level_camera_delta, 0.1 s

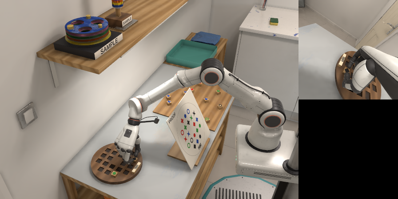R -105 1181 1051, 6 100 -4, -49 0 -87, 9, tips 24 43 156, 25 83 157, 9 62 97, -14 58 86, -31 57 78. Base. Camera 1971, -1 60 80, 100 2 0

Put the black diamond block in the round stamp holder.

R500500500500500500498t500501500i500499500m500500500r500500501l501500500 B500500500
